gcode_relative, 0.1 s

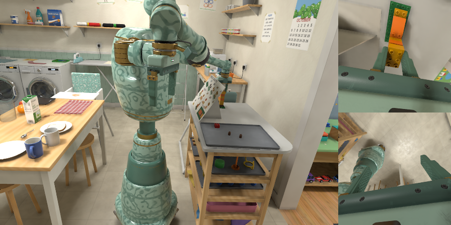R 336 -484 422, 0 0 -100, 0 -100 0, 110. L 310 713 143, 2 0 -100, 92 39 2, 31. Base. Camera 595 -1018 610, -38 85 -37, 91 42 5

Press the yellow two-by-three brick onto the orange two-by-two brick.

T2 G91 G1 X-0.2 Y-0.1 Z1.3 A0.0 B0.0 C0.0 S0.0
